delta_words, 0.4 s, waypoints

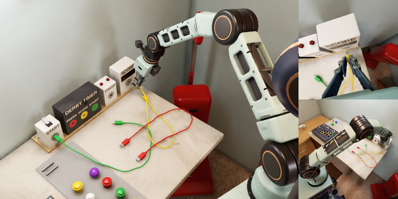R -50 961 1073, -30 92 23, 65 2 76, 13. Base. Camera 1035, 0 70 71, 100 0 0

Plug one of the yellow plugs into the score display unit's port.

R left 2 tipaway 0 close 13 B500501500
